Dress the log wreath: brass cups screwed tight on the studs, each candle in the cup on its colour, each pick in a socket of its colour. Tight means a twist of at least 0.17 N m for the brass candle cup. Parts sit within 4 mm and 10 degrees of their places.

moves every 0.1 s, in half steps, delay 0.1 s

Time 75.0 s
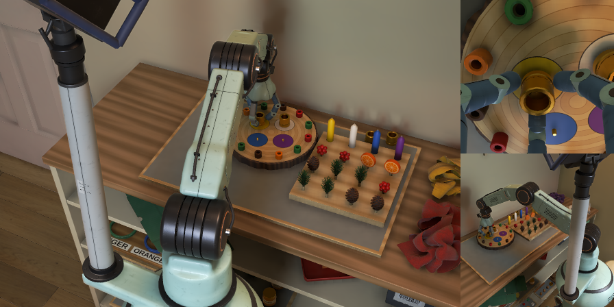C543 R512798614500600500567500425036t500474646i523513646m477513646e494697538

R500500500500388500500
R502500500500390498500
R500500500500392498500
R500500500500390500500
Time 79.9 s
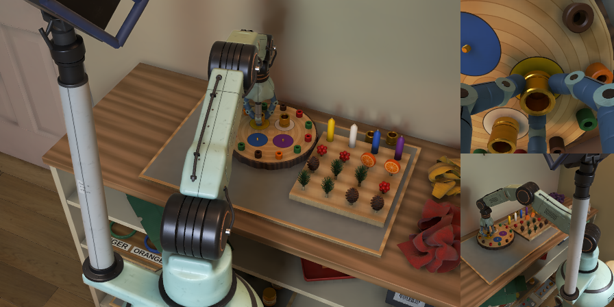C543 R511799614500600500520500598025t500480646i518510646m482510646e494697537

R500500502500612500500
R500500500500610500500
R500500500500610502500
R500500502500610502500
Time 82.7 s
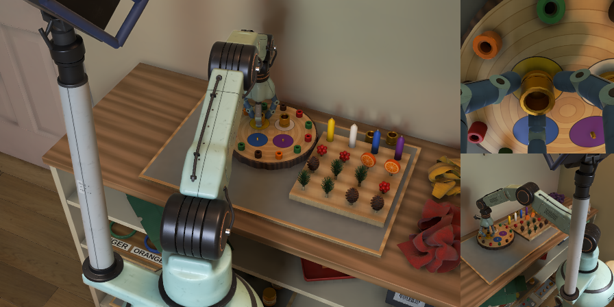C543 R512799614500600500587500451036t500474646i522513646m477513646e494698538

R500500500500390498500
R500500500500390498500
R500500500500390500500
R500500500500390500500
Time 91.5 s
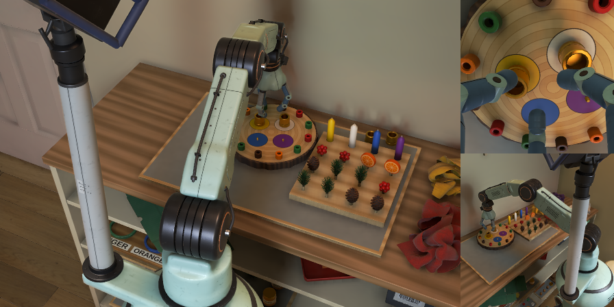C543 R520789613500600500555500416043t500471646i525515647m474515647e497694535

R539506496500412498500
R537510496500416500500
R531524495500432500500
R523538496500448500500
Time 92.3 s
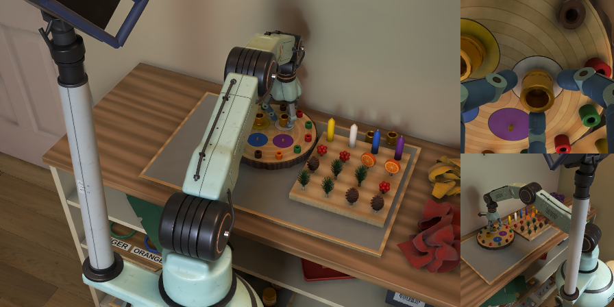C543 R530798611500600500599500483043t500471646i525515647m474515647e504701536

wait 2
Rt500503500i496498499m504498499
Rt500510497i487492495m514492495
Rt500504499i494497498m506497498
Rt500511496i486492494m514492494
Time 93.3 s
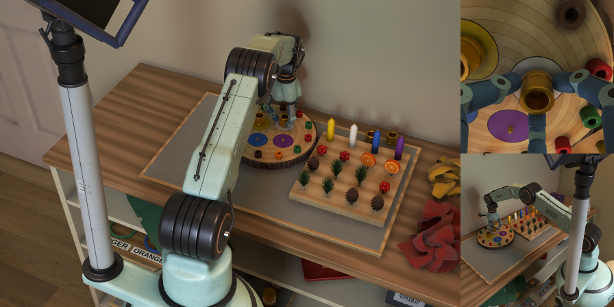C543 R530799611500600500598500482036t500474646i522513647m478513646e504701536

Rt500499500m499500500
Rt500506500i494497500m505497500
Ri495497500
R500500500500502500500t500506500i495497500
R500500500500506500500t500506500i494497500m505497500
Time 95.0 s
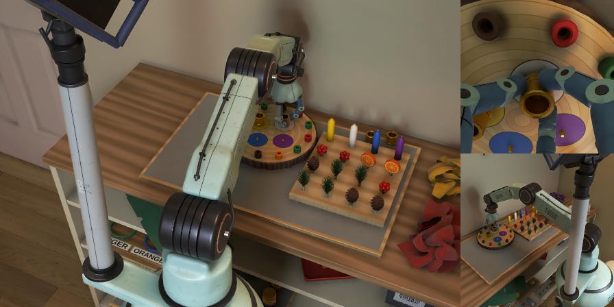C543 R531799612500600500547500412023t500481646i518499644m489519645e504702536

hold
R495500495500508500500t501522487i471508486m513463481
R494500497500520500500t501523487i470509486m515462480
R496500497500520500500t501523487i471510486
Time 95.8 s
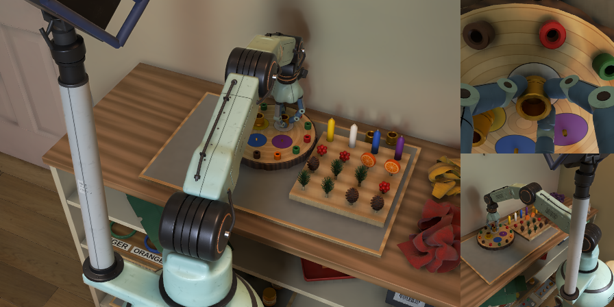C543 R531799611501600500537500407022t500481646i512509644m487519645e504701536

Rt501518491i480499490m518470483
Rt500508497i498495499m506488496
Rt500501499i512493504m499502500
Rt500499499i513495503m497503500
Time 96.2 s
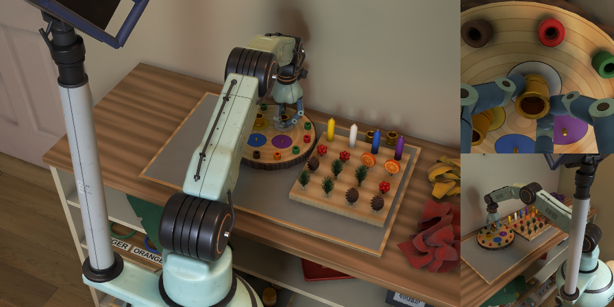C543 R531799611501600500536500407024t500479646i499519640m488517645e504701536

Rt500497499i512496502m495503500
Rt500490500i516502502m488503501
Ri517503502m486500501
Rt500494501i514500502m490496501
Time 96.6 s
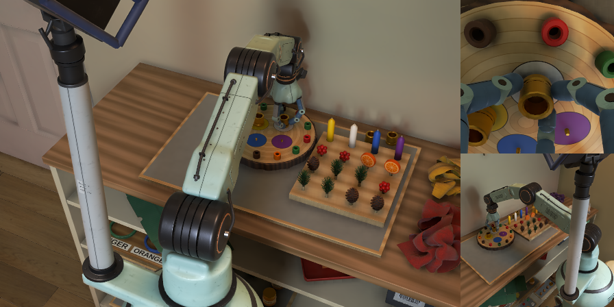C543 R530799611500600500536500407034t500475646i515516645m482521646e504701536

R500500500i506498501m496495501
R500498500m499496500
R500496500
R500478500i499500500m500498500
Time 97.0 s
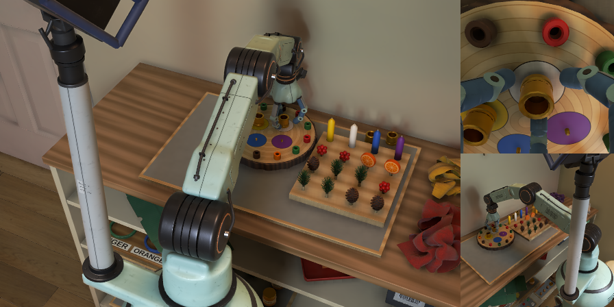C543 R530799611500600500536500407048t500469647i528516647m473517647e504701536

R502454500500496500500m500499500
R517430497502474498500
R536420490504450499500
R563432484505432497500
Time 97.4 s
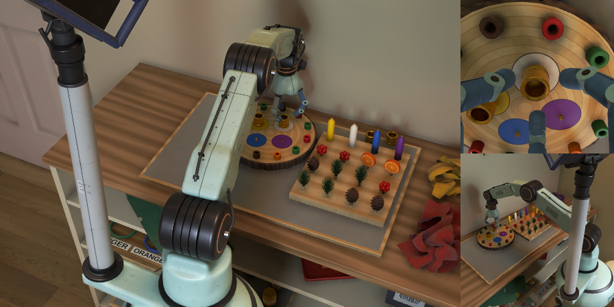C543 R532790611501600501544500410047t500469647i527516647m473516647e504696534

R586458481505422493500
R600478480506412489500
R600494480504408486500
R598502479502406486500
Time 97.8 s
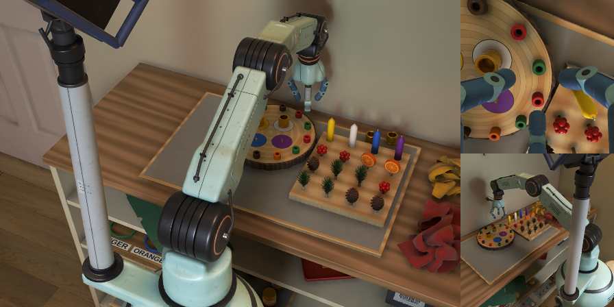C543 R549779607503600506586500448047t500469647i527516647m473516647e510691529

R594506481503408484500
R594504481501406482500
R591506478499406480500
R592506480498406477500
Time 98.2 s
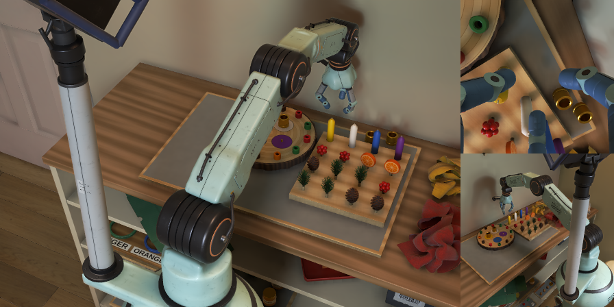C543 R570780603508599512598490517047t500469647i527516647m473516647e520694525

R595506479496408477500
R598514479494410477500
R598522479494414475500
R588540482492422476500
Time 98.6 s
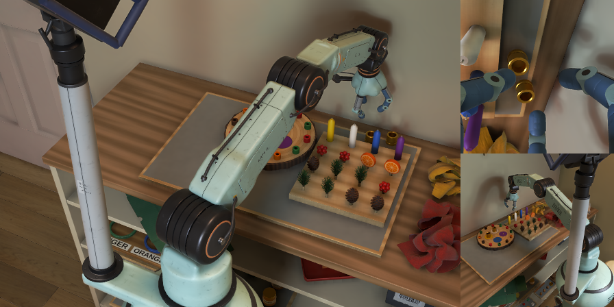C543 R591782599513598517562479576047t500469647i527516647m473516647e529702523

R576554484491432478500
R548558491494454485500
R521548495497474491500
R504530499499488496500
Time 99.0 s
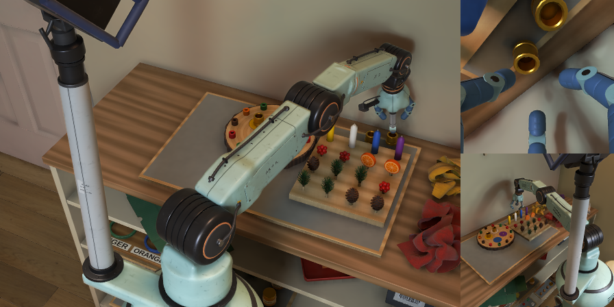C543 R607791595518597519518478596047t500469647i527516647m473516647e537718521

hold
hold
hold
R497516495
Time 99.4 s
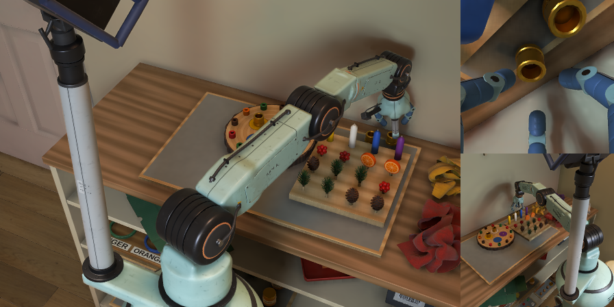C543 R608796595519596520509478597047t500469647i527516647m473516647e537719521

R495534491
R497540491
R499536496
R500522498
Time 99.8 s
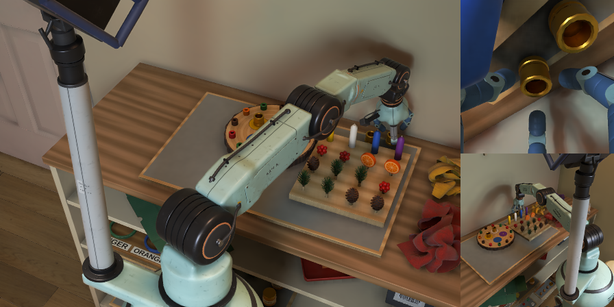C543 R607802594519596520509478597047t500469647i527516647m473516647e537719521

hold
hold
hold
R498500502t500505500i496497500m504498500
hold
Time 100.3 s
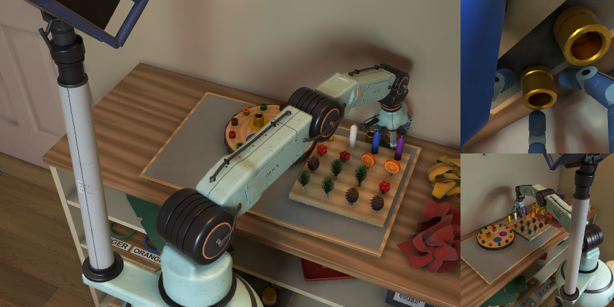C543 R607804593519596520510478597047t500469647i527516647m473516647e537720521

Rt500505500i496498500m504498500
Rt500505500i496498500m504497500
Rt500505500i496498500m504497500
Rt500505500i496498500m504497500
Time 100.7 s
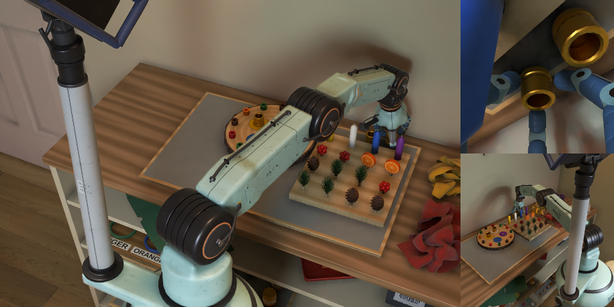C543 R607804594519596520510478597036t500475647i523513647m477513647e537720521

Rt500505500i496498500m504498500
R500496500t500499500i495497500m501500500
R498480500500498500500t500504498i495497497m506497497
R498460500498492500500t500509496i489494494m512493494
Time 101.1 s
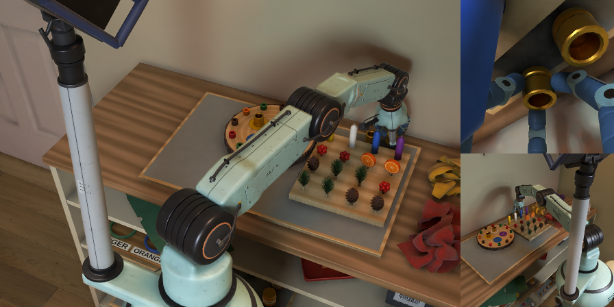C543 R607804594519596520510478597030t500478647i520512647m479512647e537720521

R492438501496478499500i491495495
R482422499492464501500t500509496i491495496
R462416498490452500500t500510495i490494495m511492494
R441420501489442502500t500511495i488494494m513491494
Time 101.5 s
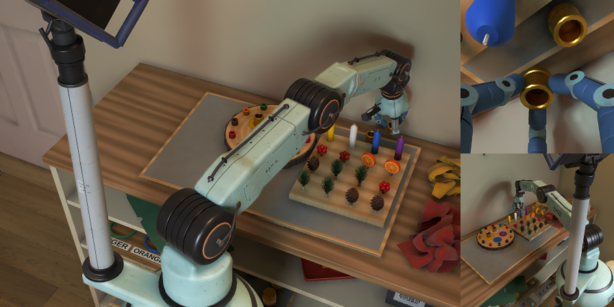C543 R605792593516597519494481598026t500479646i518510646m481511646e536713520

R423436500489434502500t500511495i487493494m513491493
R411456498489428502500
R405474499491424503500
R401486500491418505500
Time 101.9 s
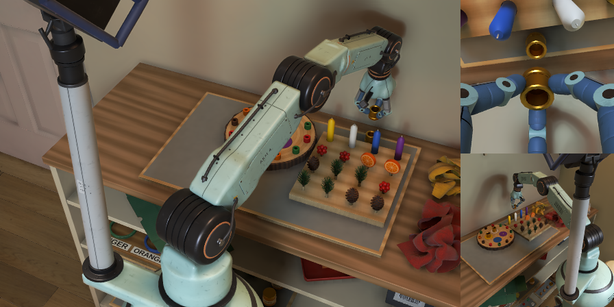C543 R589778593506598517449488585025t500480646i518510646m481511646e530696519

R399492500493416505500
R401494498495416505500
R399492500497416506500
R399494500499416508500
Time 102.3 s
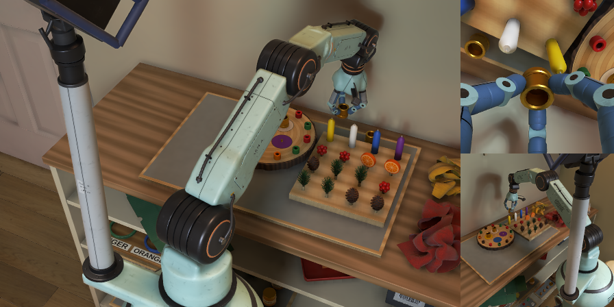C543 R567776593493599512409489539025t500480646i518510646m481511646e521686519

R401498498501418508500
R401504500503420509500m513490494
R405518501504422511500
R413536500504428511500
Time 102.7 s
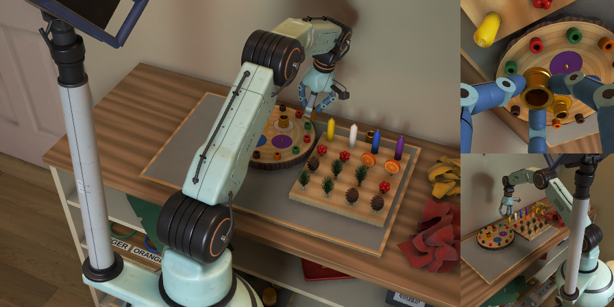C543 R544775593482598505404483477025t500480646i518510646m481511646e513681521

R433560499505440509500
R453574501505450509500
R476568500503466507500
R492550501501484504500
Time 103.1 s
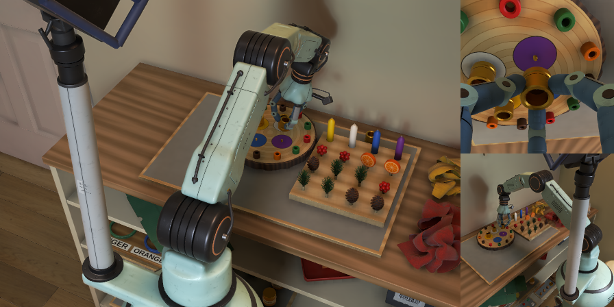C543 R528787593474597497427479436025t500480646i517510646m481511646e510686526

R498524500502494502500
hold
hold
R502500500i488493494m513490493
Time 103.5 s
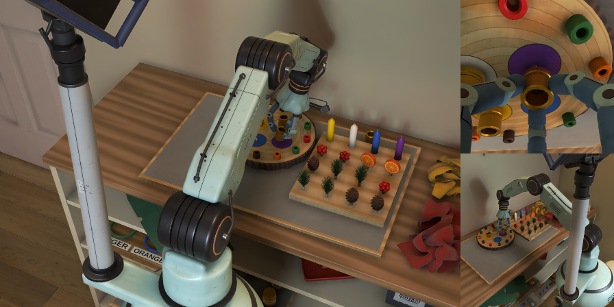C543 R527794592472596496433478430025t500480646i517510646m481511646e511690528

R502500500500500498500
R500498500502500490500
R498494500505500483500
R496494497505500479500
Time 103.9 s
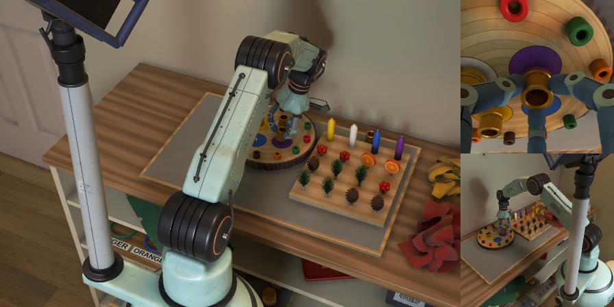C543 R527794593476597497432480430025t500480646i517510646m481510646e510688527

R496494497503500480500
R498496498502502488500
R500498500
hold
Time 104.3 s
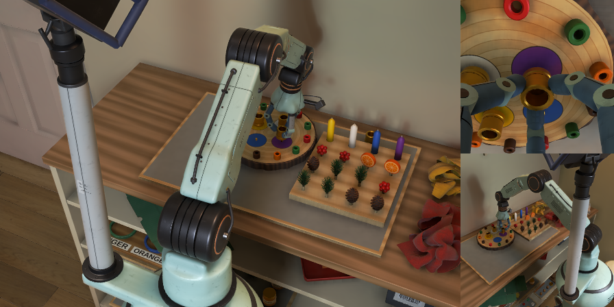C543 R527793592488599500430492429025t500480646i517510646m480509646e506683526

Ri489492494
R500500500
R500506498
R500510498
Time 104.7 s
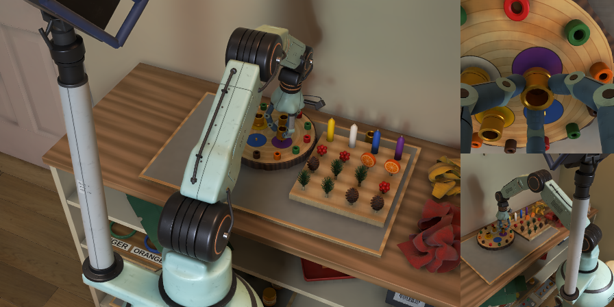C543 R527793592488599500430492430025t500480646i518510646m481509646e506683526

R502512498
R502512500
R500514500i489492494m514492492
R498512500
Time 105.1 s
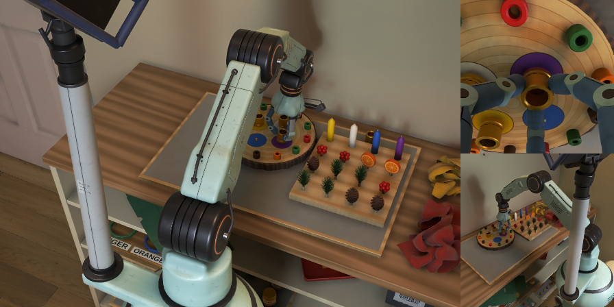C543 R528796592488599500429491430025t500480646i518510646m481509646e506684526

R500506500
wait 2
Rt500505498i495495498m508496497
Rt500499500i500499500m501500500
Rt500498500i502501500m498501500
Rt500496500i503502500m497501500
hold
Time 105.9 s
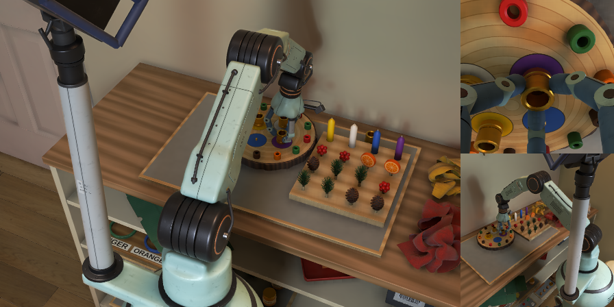C543 R527797592489599500430492430028t500479646i519511646m479511647e506685527

Ri502501500
hold
Rt500499500i502501500m500501499
R498500500501494496500t500498501m500501500
R498502500501484492500t500498501i502501501m500502500
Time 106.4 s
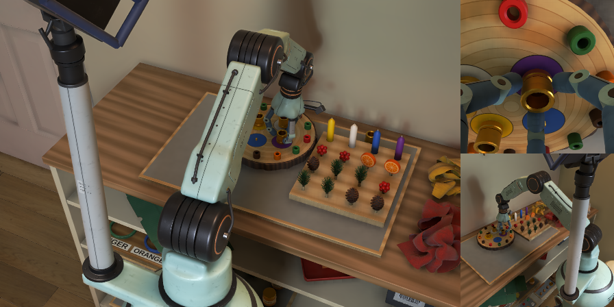C543 R527797592488599500430492430034t500476646i521512646m477512646e506685527

R498504502502478490500t500498501
R498504502502476490500
R498502502502476490500m499500500
R496504501502478490500
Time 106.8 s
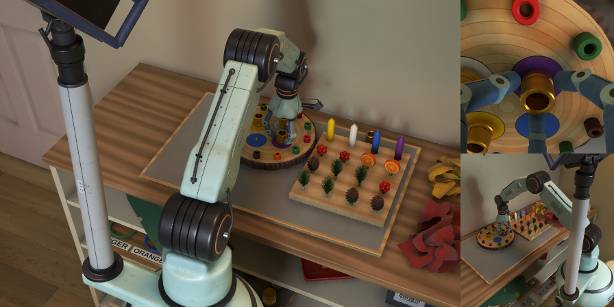C543 R527798592495600500440497420037t500474647i523514647m477513646e504684527

R496504499501484492500
hold
hold
hold
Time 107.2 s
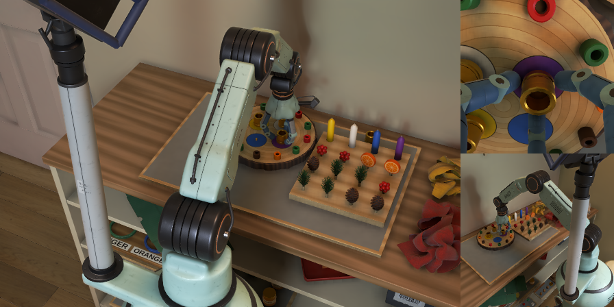C543 R527798592500600500450500413038t500473647i523514647m476513646e502683527

R500500500500502500500t500505500i496497500m504498500
R500500500500506500500
R500500500500516500500t500505500i495497500m504498500
R500500500500526500500t500505500i495497500m504498500
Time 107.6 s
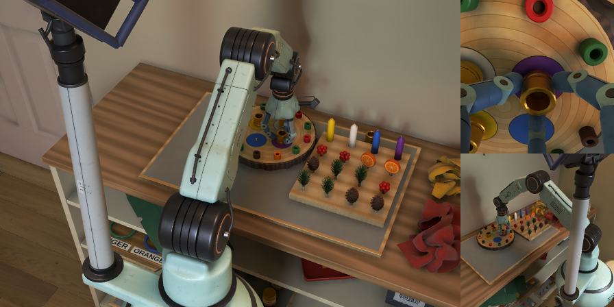C543 R527798592500600500447500415030t500478647i521512647m479512646e502683527

R500500500500538500500t500501500i499500500m504498500
R500500500500550500500t500503499i495498498m503498499
R500502500500574502500t500506497i490496495m507495496
R500502500500598502500t500508496i488494494m509494495
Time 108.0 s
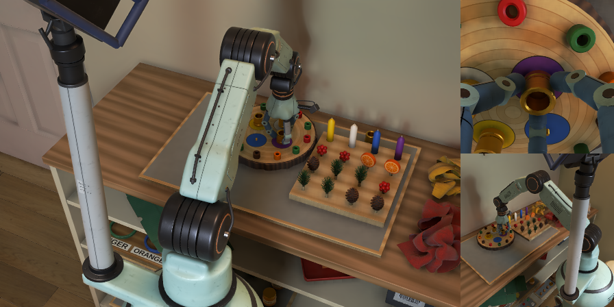C543 R527798592500600500422501437027t500479647i520510647m481511647e502683527

R502500500500610500500
R500500500500612500500t500509496i487494494m510493495
R500500500500610502500t500509496i486493493m511492494
R500500500500610502500t500510496
